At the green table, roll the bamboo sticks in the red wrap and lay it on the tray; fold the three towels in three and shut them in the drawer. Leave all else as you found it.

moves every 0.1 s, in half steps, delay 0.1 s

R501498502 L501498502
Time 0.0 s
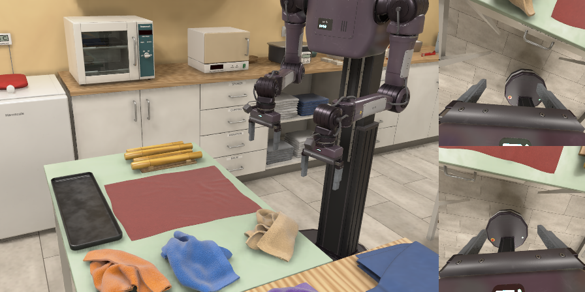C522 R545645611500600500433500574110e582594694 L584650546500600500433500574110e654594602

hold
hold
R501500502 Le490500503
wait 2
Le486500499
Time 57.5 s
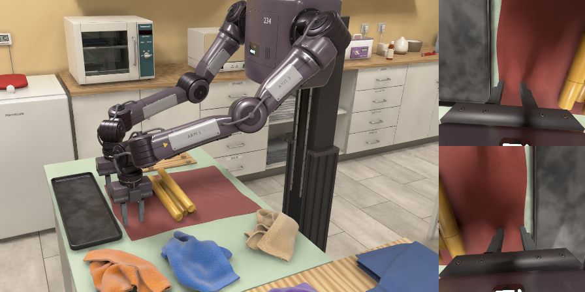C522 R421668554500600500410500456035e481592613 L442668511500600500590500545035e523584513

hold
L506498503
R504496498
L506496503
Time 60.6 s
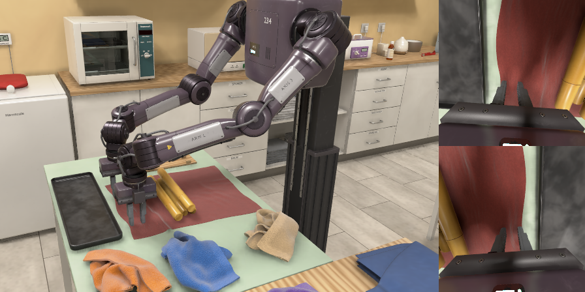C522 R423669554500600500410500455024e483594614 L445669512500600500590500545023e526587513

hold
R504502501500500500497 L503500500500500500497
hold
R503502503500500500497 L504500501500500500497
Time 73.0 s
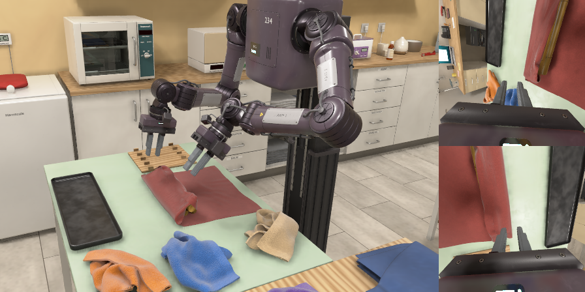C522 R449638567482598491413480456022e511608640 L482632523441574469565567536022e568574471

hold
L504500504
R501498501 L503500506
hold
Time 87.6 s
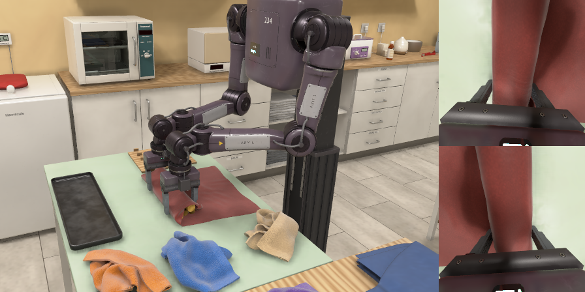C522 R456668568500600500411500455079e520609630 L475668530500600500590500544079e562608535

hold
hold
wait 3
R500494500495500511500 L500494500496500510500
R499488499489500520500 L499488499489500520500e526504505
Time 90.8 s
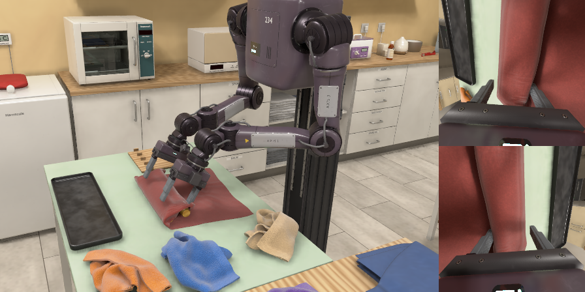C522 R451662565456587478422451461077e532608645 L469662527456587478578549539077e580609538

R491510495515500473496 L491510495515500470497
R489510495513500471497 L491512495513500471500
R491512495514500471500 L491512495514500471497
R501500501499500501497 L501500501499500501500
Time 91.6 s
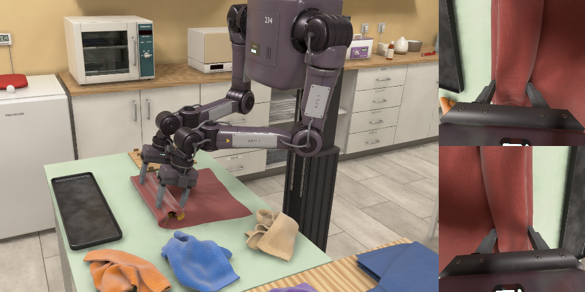C522 R448664564475596487414472457066e524609635 L467664526475596487586528543066e568609536

R500500500500500500534 L501500501501500499536
L501500501
hold
R503500500
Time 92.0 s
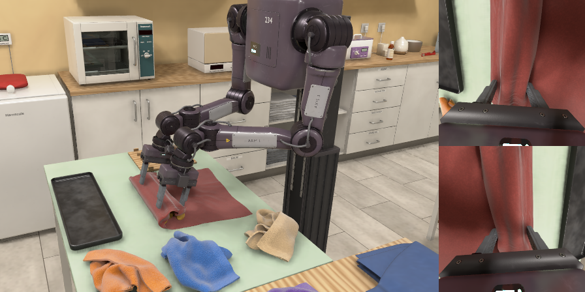C522 R448664564475596487414472457063e524609635 L467664526475596488586528543063e568609536

hold
hold
hold
hold
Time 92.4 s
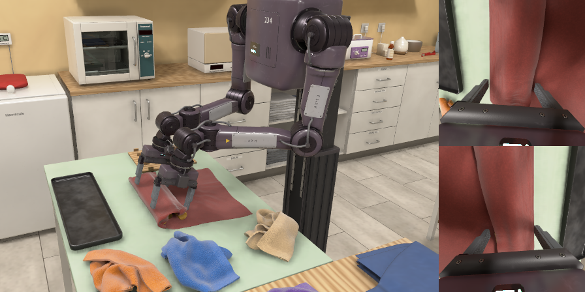C522 R448664564475596487414472457100e524609635 L467664526476596488586527543100e568609536

hold
hold
R507478504 L507478501
R513458507 L511458505
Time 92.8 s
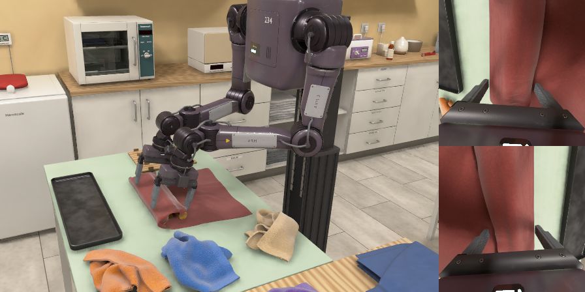C522 R448664564475596487414472457100e524609635 L467664526476596488586527543100e568609536

R516450507 L514450505
R514452505 L516450507
R513452507 L513452507
R516456510 L517456508
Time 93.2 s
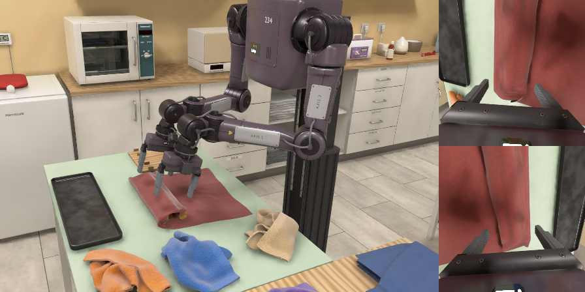C522 R451653565474596487414471457100e521609640 L470653527475596488586528543100e569609528

R534478522 L541478515499500501500
R556500537500500503500 L566500521499500504500
R569510547499500504500 L577512527499500504500
R569514547499500504500 L578514528497500503500
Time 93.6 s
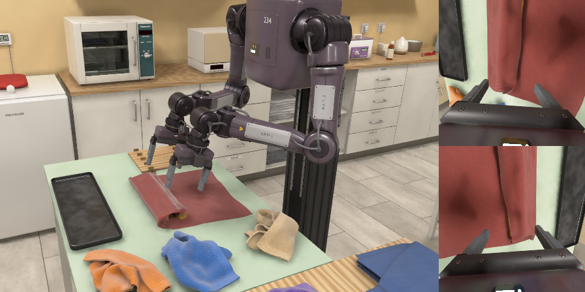C522 R459650571473595487415470457100e521608650 L480650531473596487585530543100e575608520

R569524541499500501500 L574524529e549490483
R570534537 L570534534501500499500e548492499
R573538537501500496500e535480542 L573538537e551492502
R576538536e532480539 L574538538500500497500e550490500
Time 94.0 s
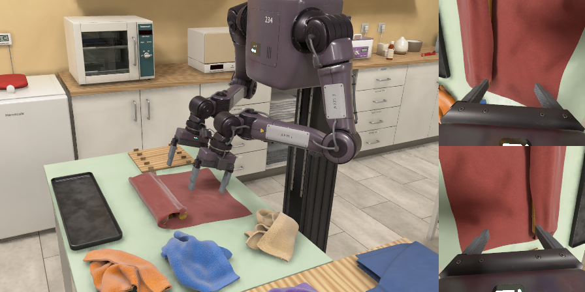C522 R475656580473595486415469458100e529603665 L496656538473595487585530543100e588606516

R577538538503500497500e529476539 L577538538501500496500
R572536535 L572534535
R543522522 L543520522
R514506508 L513506507
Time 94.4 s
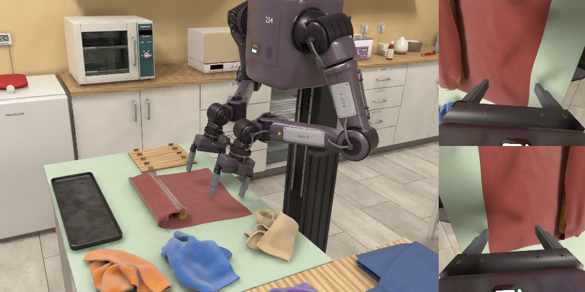C522 R491664588475596487414472457100e535598673 L512664546475596487586528543100e598603516

L500500500
hold
hold
hold
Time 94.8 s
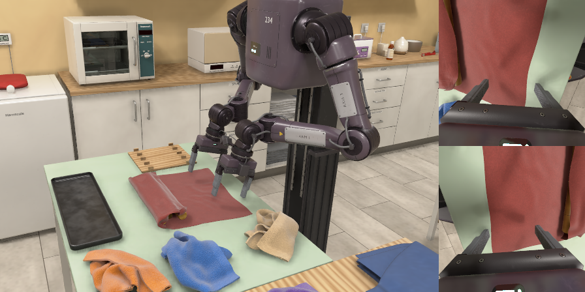C522 R491664588475596488414472457100e535597674 L512664546475596487586528543100e599603516

R504500510504500493496 L508498494504500493496
R507500518507500484500 L514500488508500486500
R508500521508500483500 L517500485508500483500
R509500522508498483496 L517500485508500483500
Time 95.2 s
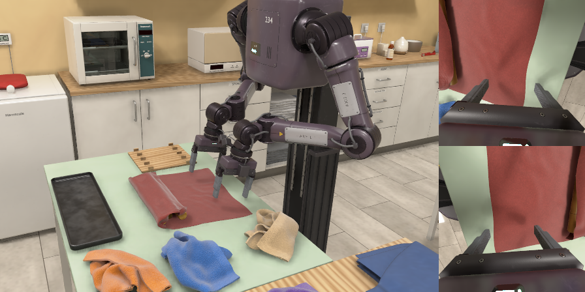C522 R491664591482598491412480457096e539597673 L514664544482598491587520544096e601603518

R506504520508498483500 L512504487510502484496
R505508518508500483496 L511508488510500484500
R502510518510500484500 L511510488507500484496
R502510516508500486496 L508512488507500484500
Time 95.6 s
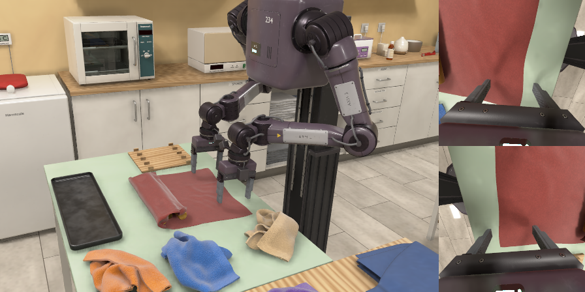C522 R492665595495600497411494455088e546598668 L516665541494600498589506545088e603603526

R502512507 L504512493504500490496
R503512503500500497496 L504512498
R503512503 L503514500500500500496
R503512503500500500496 L503514500
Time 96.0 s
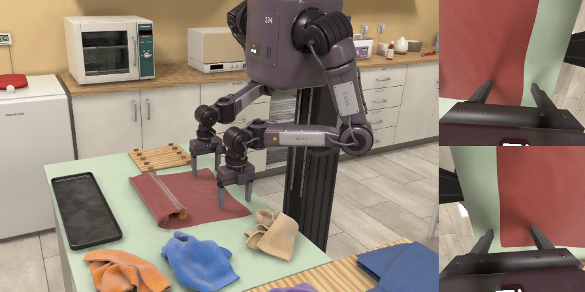C522 R492668596501600499411500455080e549599664 L517668540501600500590499544080e602604529

R503508500 L501506501499500501496
R500502500501500501496
L501502501500500500496
R501502501501500499496
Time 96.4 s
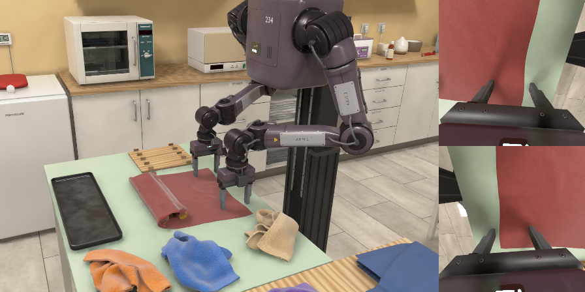C522 R492669596500600500411500455072e549599663 L517669540500600500590500544072e602604531

L504502501501500499496
R503502500500500500496
L504502501501500499496
R504502501501500499496
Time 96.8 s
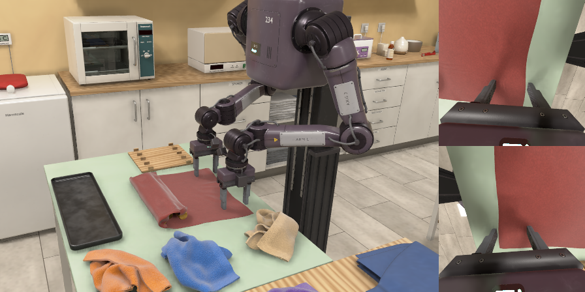C522 R492669596499600500411499455064e549599663 L517669540500600500590500544064e602604532

L504502501500500500496
R503502503501500499496
L501502501500500497496
R504502501499502499496
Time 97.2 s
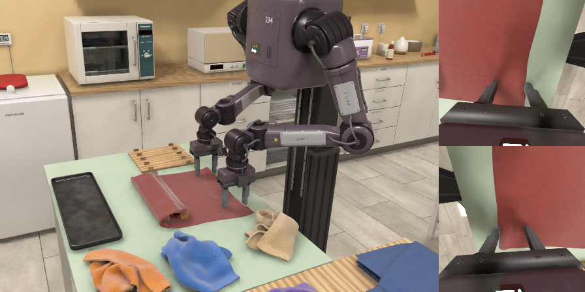C522 R492669596500600500411500455056e548599664 L517669540499600500590501545057e603604532

L504502501501500499496
R503502500501500499496 L504502501
L504502501500500500496
R503502503501500499496
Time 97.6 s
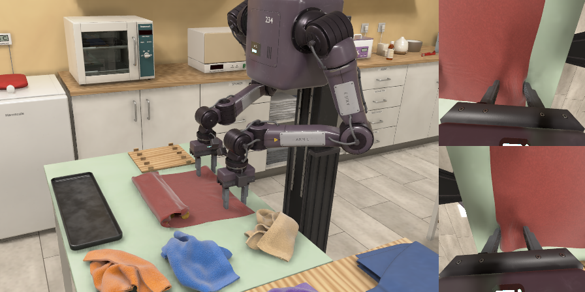C522 R492669596500600500411500455048e549599663 L517669540500600500590500544049e602604532

L503502500501500499496
R504502501500500500496
L503502503500500497496
R503502500501500499496
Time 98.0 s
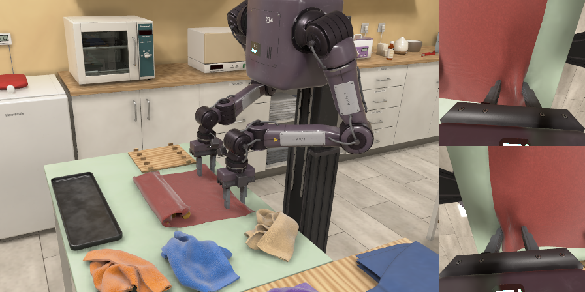C522 R492669596500600499411499455041e549599663 L517669540500600501590500545041e602604532

L503502500500500500496
R501502501500500500496
L504502501500500500496
R504502501501500499497
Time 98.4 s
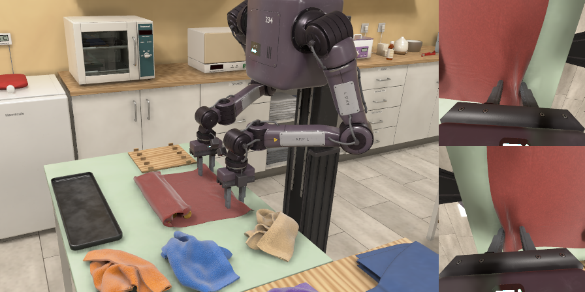C522 R492669596500600500411499455033e549599663 L517669540499600500590500544033e602604532

L504502501501500499497
hold
hold
hold
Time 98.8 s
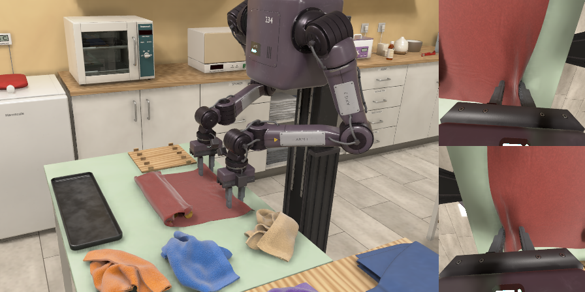C522 R492669596500600500411500455030e548599663 L517669540500600501590500544030e602604532

R500502500500500500497 L500502500499500499497
R499502499500500500508 L499502499499500499496
R499502499500500500497 L499502499
R497502500 L499502499501500499497
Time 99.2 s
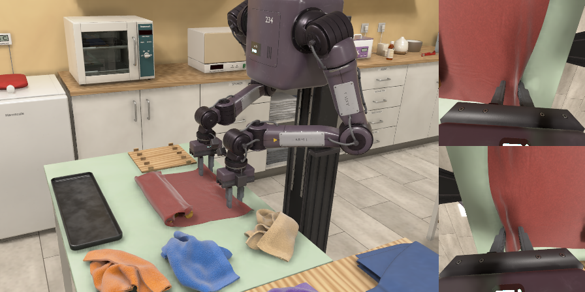C522 R492669596500600500411500455027e549599663 L517669540500600500590500544026e601604531

R496502499 L497502497
R497502497 L497502497500500500497
R497502497500500500497 L497502497
R497502497 L497502497500500500497
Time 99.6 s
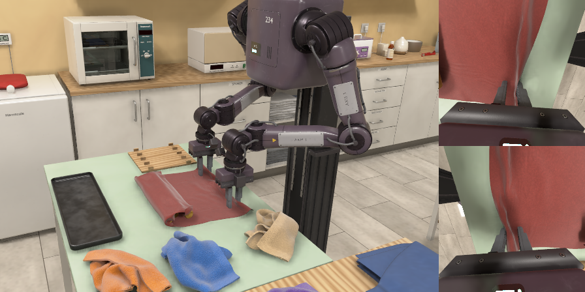C522 R491669596500600500411500455021e548600662 L516669539500600500590500544020e601605532

R496502499501500499497 L496502499
L496502499500500500497
R499502499500500500497 L496502499
R497502497 L496502499500498500497
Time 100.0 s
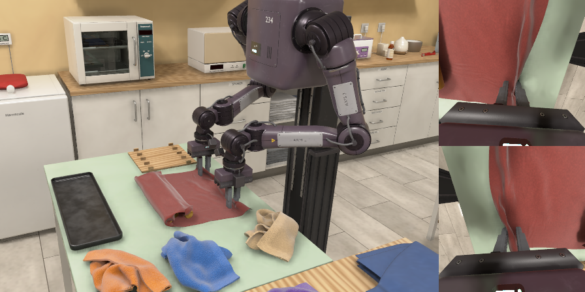C522 R490669595500600500411500455015e548600661 L515669539500600500590500544014e600605532

R496502499500500500497 L497502497
R496502499 L497502497500500500497
R497502500500500500497
hold
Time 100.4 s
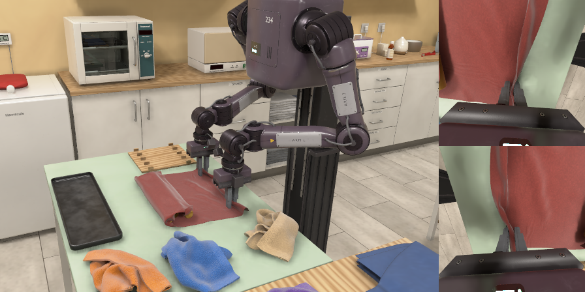C522 R489669595500600500411500455008e547601661 L514669538500600500589500545007e599605532

R501502501 L501502501500500500497
hold
hold
hold
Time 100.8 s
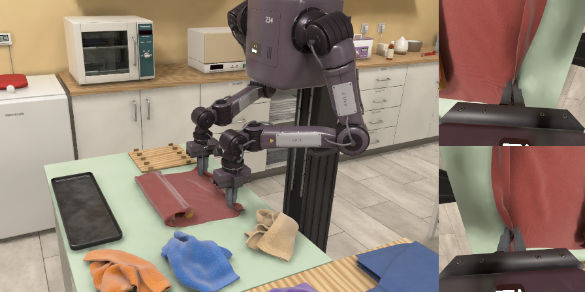C522 R489669595500600500411500455008e548601661 L514669538500600500589500545002e599605532

hold
hold
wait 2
R501500501500500500497 L500500500500500500497
R500498500 L500496500
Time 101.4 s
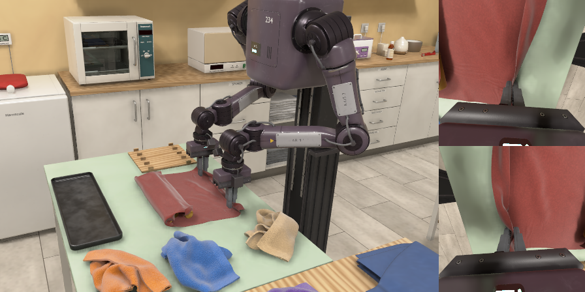C522 R489669595500600500411500455008e547601661 L514669538500600500589500545002e599605532

hold
R500498500500500500504 L500498500500500500504
hold
R501498501500502500504
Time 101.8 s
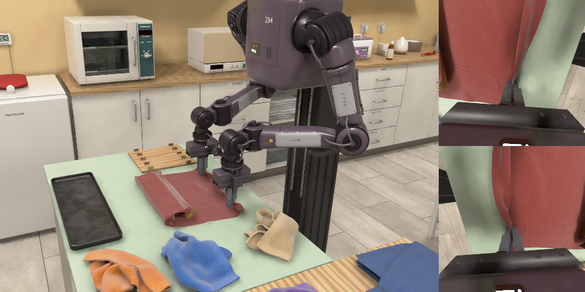C522 R489669595500600500411500455002e547601661 L514669538500600500590499545002e599605532

hold
hold
hold
R501500501500500500504
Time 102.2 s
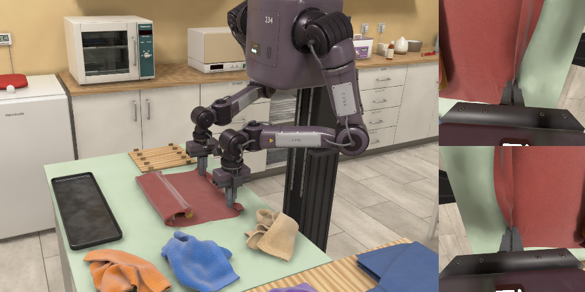C522 R489669595501600500410500455002e547601660 L514669538500600500590500545002e599605532

hold
hold
hold
R496470499499500504500 L497472497497500506500
R490440496496500510500 L493444493496500510500
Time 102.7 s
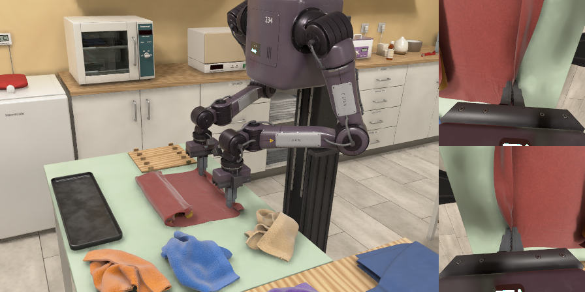C522 R489669595501600500411500455002e548601660 L514669538500600500590500545002e599605532

R486428495495500511500 L486432489495500511500
R480426492495500511500 L481432488493500510500
R473426488495500511500 L477432486493500510500e472492428
R466430484495500511500 L470436485495500511500e469492440
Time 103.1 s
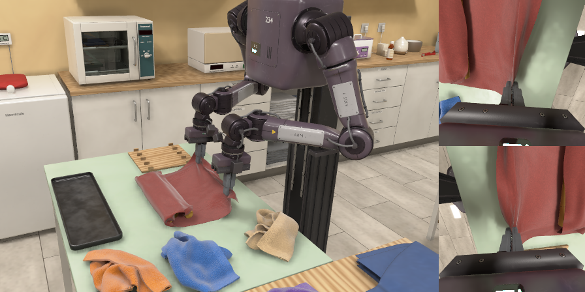C522 R486654593493600496411491455002e540599668 L510655536492600496589509544002e598604518

R463434481493500513500 L464440482495500511500
R459438480493500513500e448508497 L461444480493500513500
R453446477495500511500e450512486 L457448478493500513500
R447452474495500511500e460514473 L456454477495500511500
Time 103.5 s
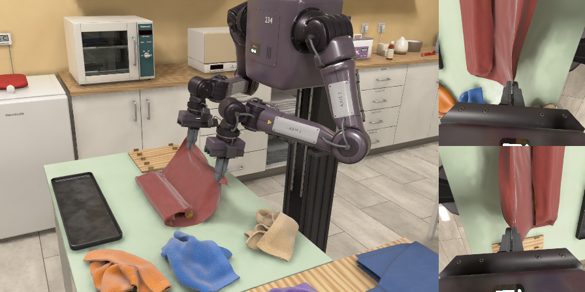C522 R477639589483598491412481456002e529600670 L502642532483598492588519544002e591602507

R444458472e465520458 L450462474497500509500
R444464472499500504500e466522446 L448468473
R440472470e466522437 L446474473
R437478470500500500500e465518433 L444480472
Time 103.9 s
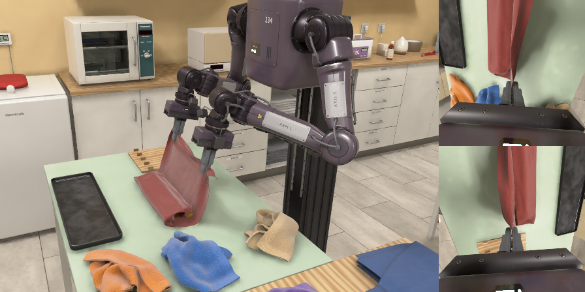C522 R465630583478597489413475457002e521604661 L491633527478597490587525543002e582604507

R438486469 L443488470
R438494469500500500500 L444496472499500499500
R438502469501500499500 L446502473501500496500
R441508469504500496500 L446506473503500494500
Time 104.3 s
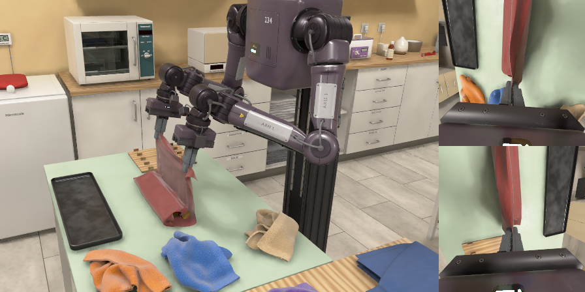C522 R450627576479597489413476456002e514608646 L478631520479597490587524543002e571606512

R441516472504500493500 L447514474504500493500
R444522474504500490500 L450520474505500491500
R450528474505500489500 L454526476504500490500
R451534476507500490500 L456530477504500490500
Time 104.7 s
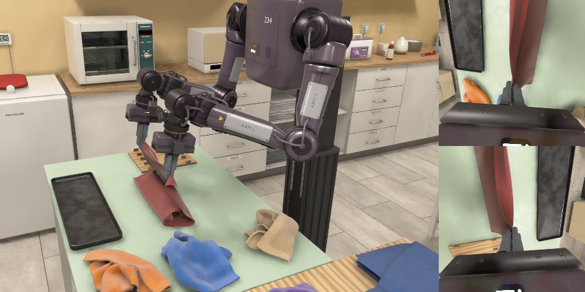C522 R437631569485599492412483456002e506607632 L466634514485599493588517544002e558606519

R457538478505500491500 L460534478504500490500
R461542480504500490500 L464538482504498490500
R466544484504500490500 L471538486505500489500
R473542488507500490500 L479538488505500489500
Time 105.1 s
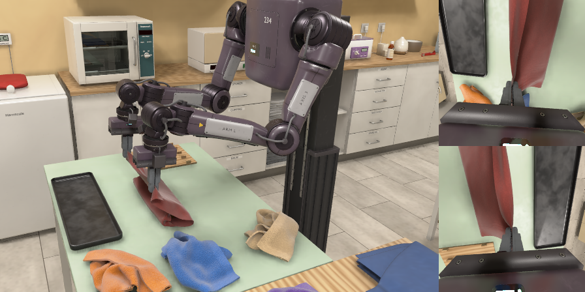C522 R427640564494600496411493455002e499603620 L457642509494600497589507545002e546603524

R480542492507500490500 L483538489505500489500
R484544493505500489500 L486538492505500489500
R489546495505500489500 L491538495505500489500
R493546496507500490500 L496540496505500489500
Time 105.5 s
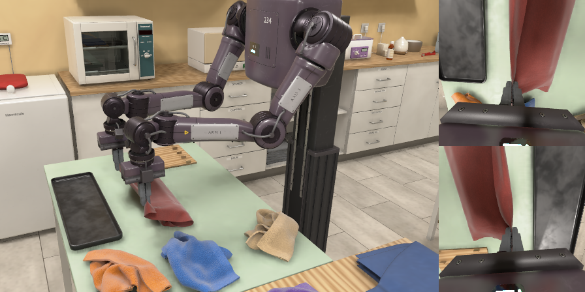C522 R421651561503600501411504455002e494599613 L452651507503600502590496544002e537598526

R500546500507500490500 L500540500505500489500
R503544503505500489500 L501538501504500490500
R506536503504500490500 L504532501505500491500
R506526503504500493500 L507524501504500493500
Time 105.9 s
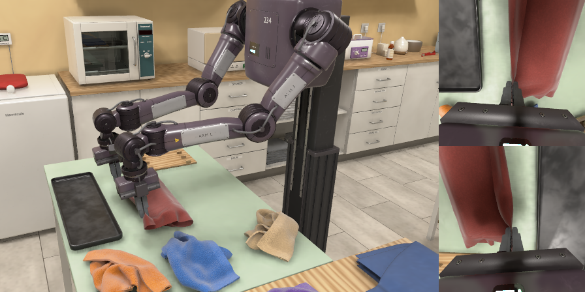C522 R420661561513599506412514455002e488594607 L451661507512599506589486544002e530594527

R506514503 L506512503
hold
L504496501
R503496503
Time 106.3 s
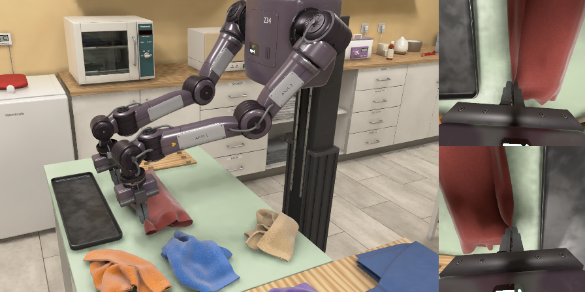C522 R421665561516598508412518455002e487592605 L451664507516598508588482544002e527592527

hold
hold
R504506501499500504514 L503510500499500504514
R506514503497500506500 L503518503497500506500
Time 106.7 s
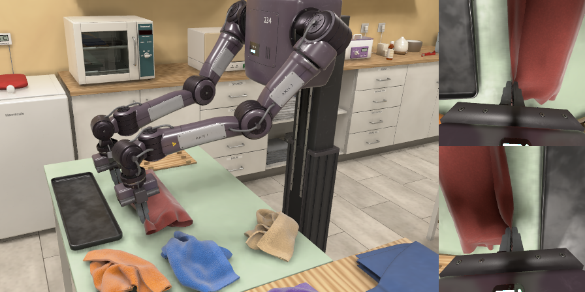C522 R421665561516598508412518456002e487592606 L451664507516598508588482544002e527592527

L504512504
R503500500499500501500 L501502501499500501500
hold
hold
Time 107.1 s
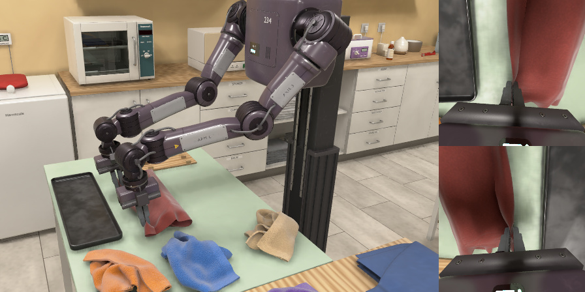C522 R422667561513599506412515455013e488594606 L451667507513599507589485544002e528593528

hold
hold
R503498503
hold
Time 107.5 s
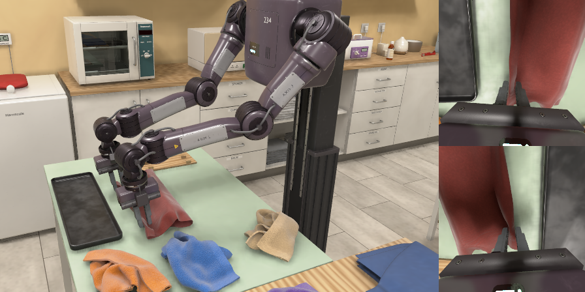C522 R422667561513599506412515455016e488594606 L451667507513599507589485544016e528593528

hold
hold
hold
hold
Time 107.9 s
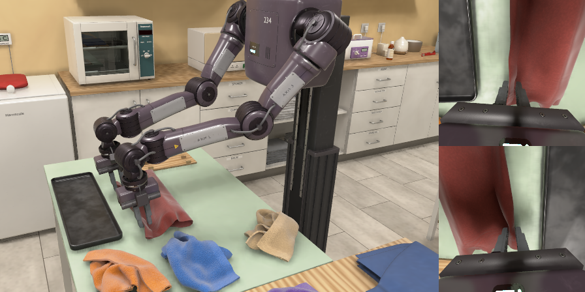C522 R422667561513599506412515455016e488594606 L451667507513599507589485544016e528593528

L506498500
hold
hold
hold
R497500497497500506500 L494500497497500506500e489490503
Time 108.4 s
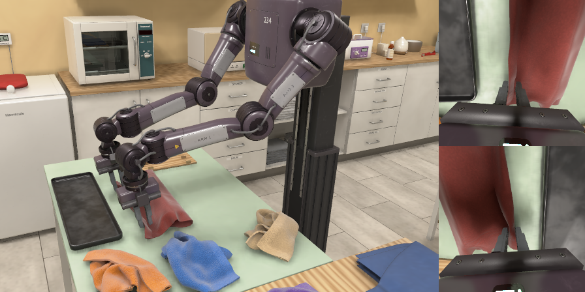C522 R422667561513599506412515455016e488594606 L452667507513599507589485544016e529593528

R491500495496500510500 L487502493496500510500
R489502495495500511500 L486502492496500510500
R489502495495500511500 L484502490495500511500
R487500493495500511500 L481498491493500513500
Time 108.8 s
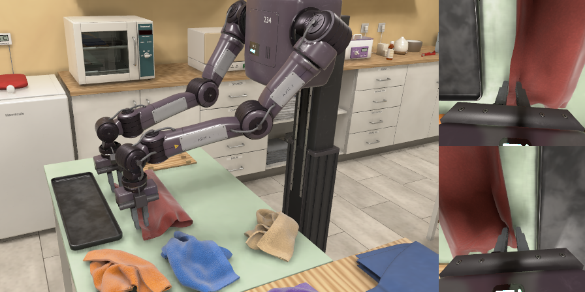C522 R419668560506600503411507455016e490594607 L448668506507600504589492544016e528593529

R486496492493500513500 L484498490493500513500
R487496493492500514500 L484498490492500514500
R489494495492500514500 L481494491492498514500
R490482496495500511500 L486482492495500511500
